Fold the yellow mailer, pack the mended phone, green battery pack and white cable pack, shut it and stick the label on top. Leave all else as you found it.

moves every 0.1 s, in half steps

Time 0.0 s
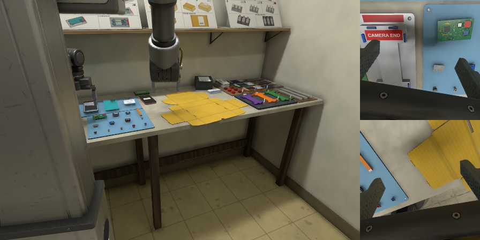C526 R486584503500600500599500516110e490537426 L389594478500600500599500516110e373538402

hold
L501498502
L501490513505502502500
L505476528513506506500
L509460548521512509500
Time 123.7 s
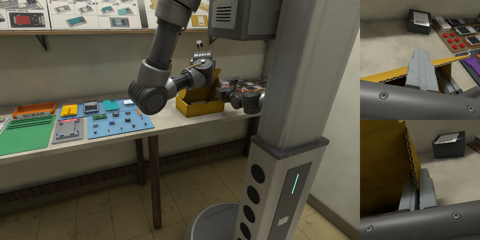C526 R552587531461502592592501539003e635562453 L531556513511531594599500489000e477556410

L512534476500500500500
L510542477
L509546479
L512550482e502500484
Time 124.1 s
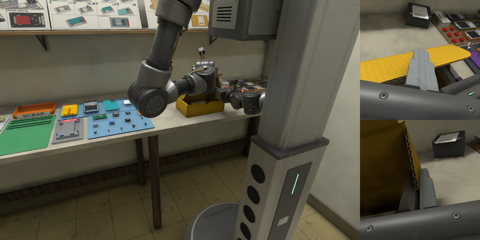C526 R552587531461502592592501539003e635562453 L533563508511531595599500489000e478556405

L514550486
L510554492
L504556499
L493558509
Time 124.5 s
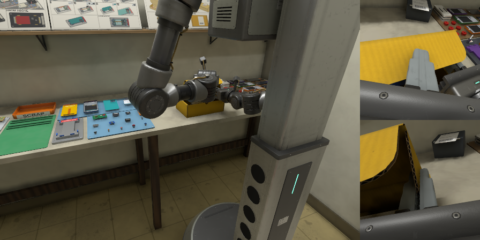C526 R552587531461502592592501539003e635562453 L535572507511530595599500489000e478556403

L487554522
L482546535
L481538540
L481526540
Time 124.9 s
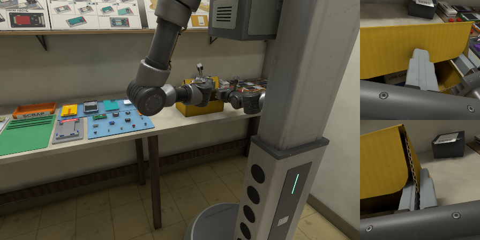C526 R552587531461502592592501539003e635562453 L532579514511530595599500489000e477556407

L482520535e489496532
L486512529
L488510524
R498498494499496503490
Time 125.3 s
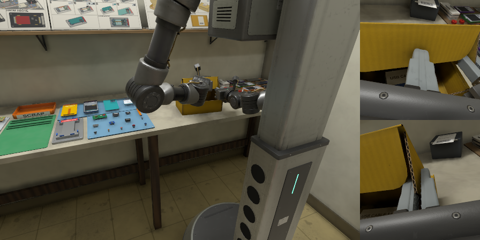C526 R552587532463502593593500537006e633562453 L530580518511530595599500488000e475555412

R500498494499494503500 L495506504
L503502481
R499500492 L511488459
L516466444
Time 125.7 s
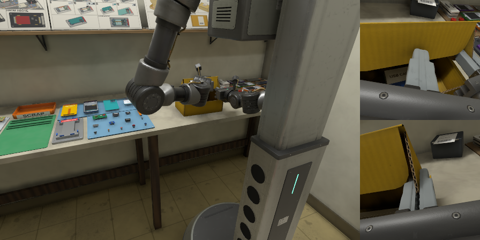C526 R552587531462502592592500538002e634562452 L531579513511531594599500489000e475555409

L515448447498502501500
L510446461491512506500
L505452481485522510500e445476518
L499458498481530512500
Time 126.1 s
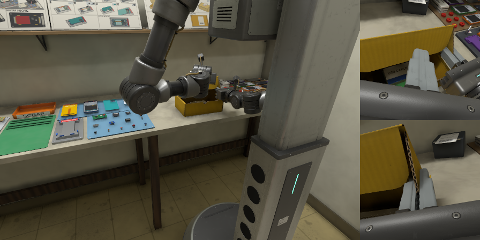C526 R552587531461502592592500539002e635562453 L533569506518538591598503479000e471553405

L499462507480532510500
L494470517479532513500
L491476527479532513500
L486482536479532513500
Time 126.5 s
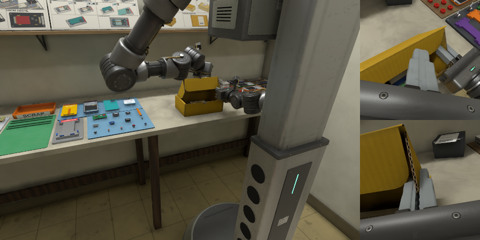C526 R552587531461502592592500539002e635562453 L533563510533551579590507458000e452541422

L482486535479530513500
L479488534477530513500
L480492532475532514500
L479498534475532514500
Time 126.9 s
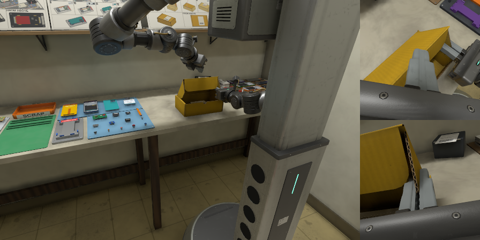C526 R552587531461502592592500539002e635562453 L529560517543564564579508439000e438515446

L481508533475532514500
L485524527475530514500e507430572
L489536522475530514500e516450562
L491546514477530513500
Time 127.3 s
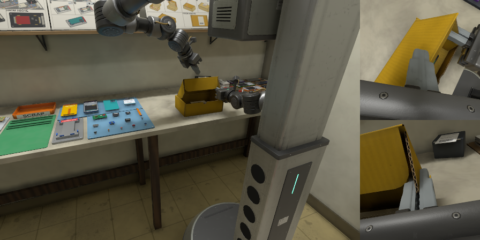C526 R552587531461502592592500539002e635562453 L526565522547577543564504423000e439501460

L495544509479528513500
L499534498486518508500
L504518490
hold
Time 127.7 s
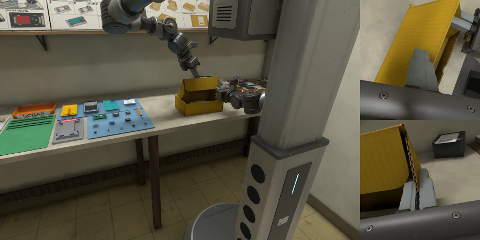C526 R552587531460502592592500540002e635561453 L526571522548582532556500417000e443500466

L502502495
R501500502
hold
R501500502499502503510
hold
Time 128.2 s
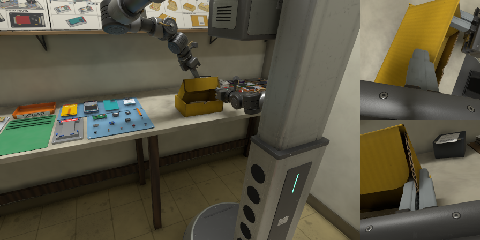C526 R552587531460502592592500540002e635561453 L526571521548582532556500417000e443500466

R501500502
hold
hold
R512498471 L498502501500504500500
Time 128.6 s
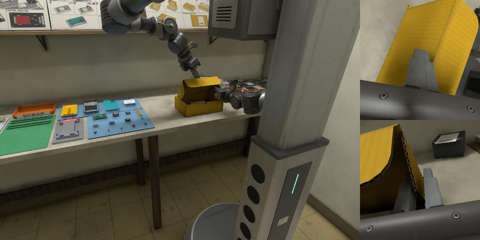C526 R552587531461502592592501539012e635561453 L526571521548582532556500417000e443500466

R530498430 L494504500500508500500
R546496400497492497503 L494506496
R552490399493482492496 L499510486
R553486406489474489500e622474481 L504518479
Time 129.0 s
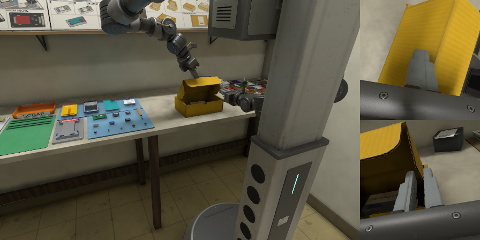C526 R560586515456505590590500544012e647559444 L526572520549582530553500415000e442500465

R547484408487472490495e617468492 L508528477
R512478418487472490500 L504540494
R459470430487472490500 L492552518
R415468450487470490500 L484560541500502500500
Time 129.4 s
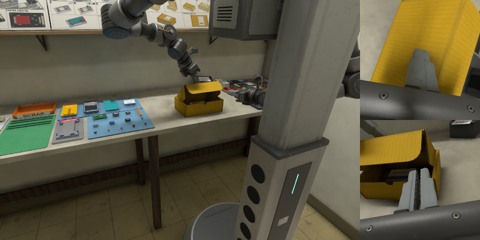C526 R563581498441517579580499560004e663554442 L526579519549582530552500415000e443505464

R396474471487472490495 L477560555
R395488497487470488500 L480546547
R398504524487470488500 L491524525
R426510532490478491500e459520575
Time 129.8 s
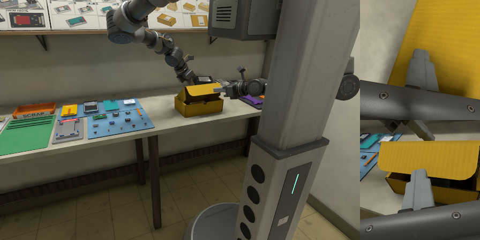C526 R542579496428528564566499575000e654558449 L523587527549582529552500414000e447508466

R463508519494488496500e479510545
R491502506497496499500e496502517
hold
hold
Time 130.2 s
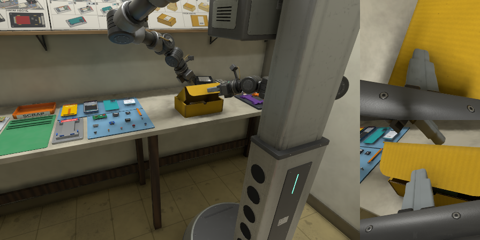C526 R537579498426531559562500578000e652559455 L523588527549582530552500415000e447509466

R500500500
hold
R498510505500498500500 L499502498500498500500
R494524511500494500500 L497502493500494500500
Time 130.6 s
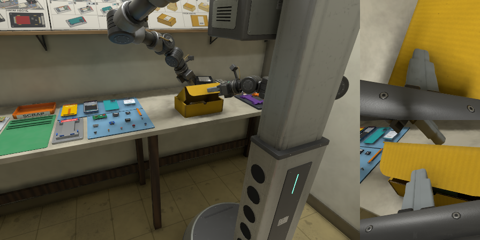C526 R537580499425531559562500579000e652559455 L523588527549582530552500415000e447509466

R491532521 L496502491500494500500e493498494
R490530523
R489526526
R488522529
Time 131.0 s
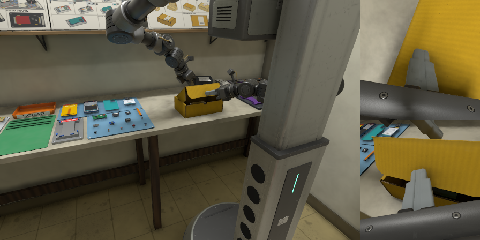C526 R535586503424531557560500580000e651560460 L523588526548582532554500416000e446508465

R488516529
R491510525
R493508520 L499502496
R493508516 L499504496
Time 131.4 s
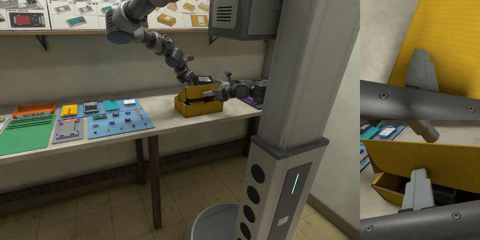C526 R533588507424531557560500580000e649560464 L523588526548582532555500416000e446508465

R497514508 L500506496
R502518499 L501508493
R505524491 L501510491
R506528489 L503512490
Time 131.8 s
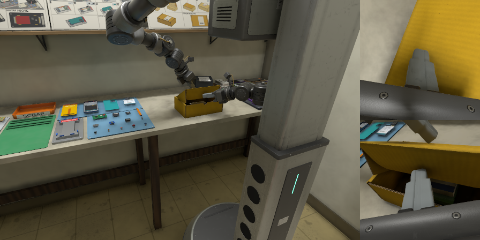C526 R533591507424531557560500580000e648560464 L523589525548582532555500416000e446509464

R506526487 L502514488
R506520487 L502514488
R514508481 L502516488
R532496472 L504520488
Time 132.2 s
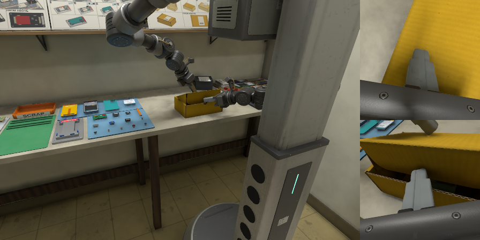C526 R535595505424531557560500580000e649560461 L523591524548581532555501416000e446511463

R561482469 L504524488
R590472477e589476497 L503526490
R581474487e582476506 L501524493
R544486497e545484506 L501526493
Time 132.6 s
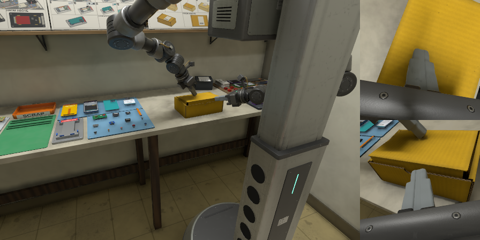C526 R550591500424532557560500580000e663556460 L524595523548582532555501416000e447513462

L502522495
R497500499 L500518496
hold
hold
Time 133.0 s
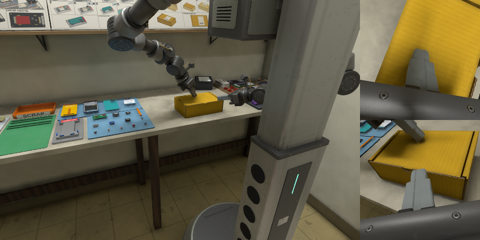C526 R551590499424531557560500580000e665556460 L524596523549581533555501416000e448514462

hold
R499500503
hold
hold
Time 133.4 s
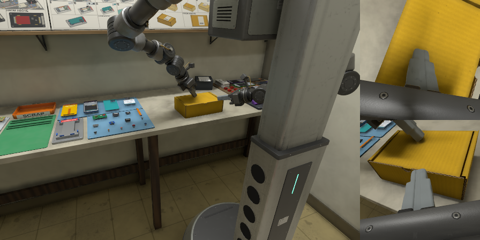C526 R551590500424531557560500580000e664556460 L524596523549581532555501416000e448514462

hold
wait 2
R500502504
hold
hold
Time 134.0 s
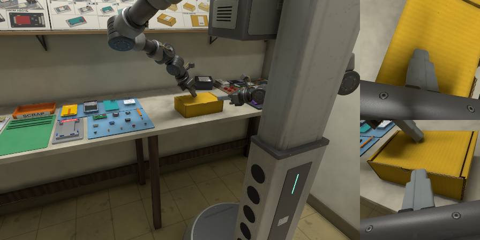C526 R551590500424531557560500580000e664556460 L524596523549581532555501416000e448514462

hold
R537498522511498489510 L500502496
R572498545524498480508 L496488495
R595496559530498473500 L474472493498498501500
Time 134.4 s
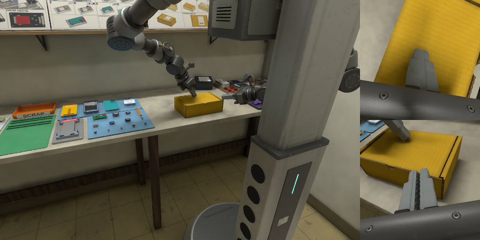C526 R559590506426532560559486580009e670554462 L523595522548582531554500416000e447514462

R594496562532500472506 L448456493
R586498569532500472500 L429452490500496500500
R566500579532500472505 L430458487
R538500595530500473500e513486555 L454474493
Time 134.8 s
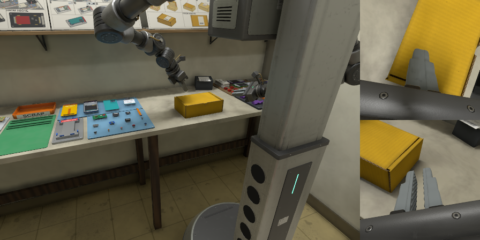C526 R575590520432532566553459574011e680548469 L510586520547582533556500417000e439507456

R511504603530500473503 L482490499
R485506607530498473500
R468508603531498470503
R457504597529500471500
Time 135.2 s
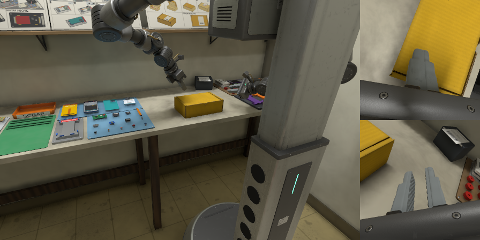C526 R572591541437529572542435563017e675549480 L510586520547582532556500417000e437506455

R454506594529500471500
R453504597530500473500
R454506596530498473505e430512556
R455506598530498473500e426508558 Le500494504
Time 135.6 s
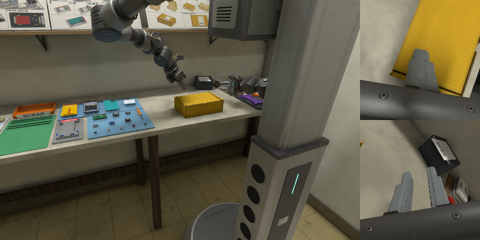C526 R562592560442525578527416547022e661553490 L510586520547582532556500417000e437506455

R454506596529500471503e423502555
R454504596529500471500
R454504594531500470503
R454504596531498470500
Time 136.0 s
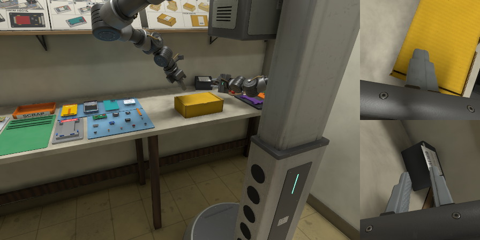C526 R553593579446518582510404528028e645553500 L509586520547582532556500417000e437505455

R456504589528498474500
R473502561517500483500
hold
hold
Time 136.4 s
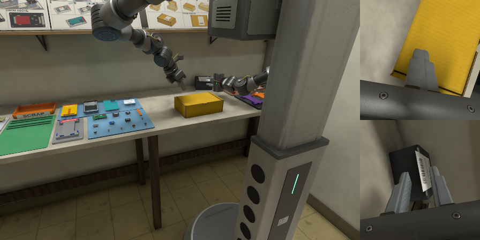C526 R548593590447515584499402518028e632551506 L509586520548582532556500417000e437505455

R503500497500500500500
hold
hold
hold
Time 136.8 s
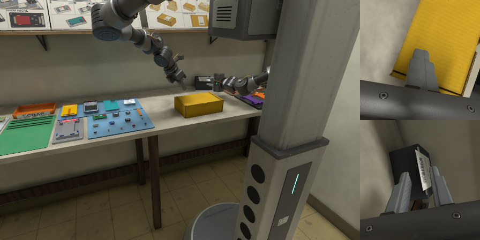C526 R548593590447515584499402518028e632551506 L510586520548582532556500417000e437505455

R499500498
R499500496 L500500500
L498502501
hold
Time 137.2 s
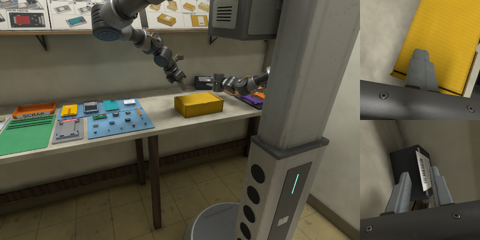C526 R548593589447515584499402518028e632551506 L509586520547582532556500417000e437505455

hold
hold
hold
R489510530
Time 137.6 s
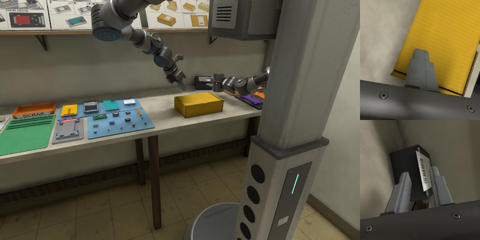C526 R548594589447515584499402518028e632551506 L509586520548582532556500417000e437505455

R480520562
R481518570 L500500500
R492514555
R499506535
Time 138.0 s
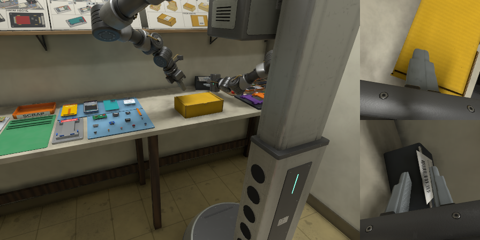C526 R545597602447515584499402517028e619548510 L509586520548582532556500417000e437505455

R504500520
hold
hold
R498500501
